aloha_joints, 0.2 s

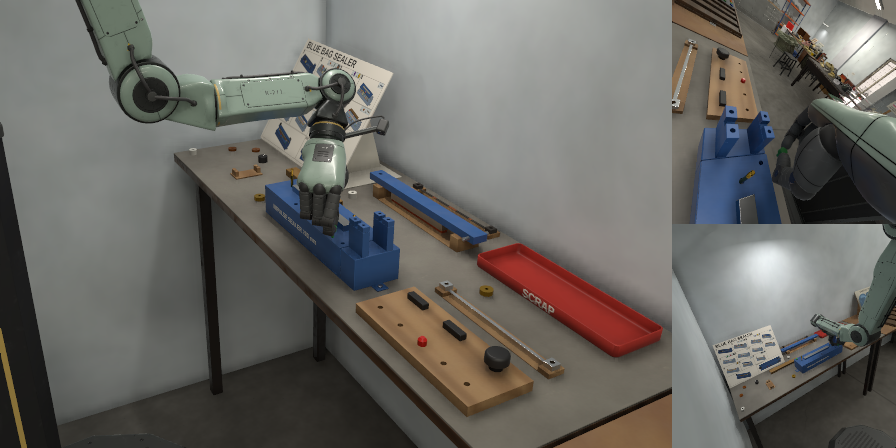R joints 9 9 81 -38 -112 117, 430 -192 93, -7 -8 -99, -68 -73 10, 1, tips 22 40 128, 25 68 131, 8 54 77, -14 51 68. Torso joints 811. Base. Camera -225 -1154 671, 51 74 -43, 83 -56 2
[0.163, 0.153, 1.408, -0.656, -1.948, 2.035, 0.01, 0.022, 0.040, 0.128, 0.025, 0.068, 0.131, 0.008, 0.054, 0.077, -0.014, 0.051, 0.068, 0.811, 0.000, 0.000, 0.000]

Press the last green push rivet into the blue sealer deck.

[0.165, 0.157, 1.381, -0.643, -1.926, 2.049, 0.00, 0.023, 0.043, 0.127, 0.025, 0.065, 0.129, 0.008, 0.054, 0.077, -0.013, 0.051, 0.068, 0.811, 0.000, 0.000, 0.000]
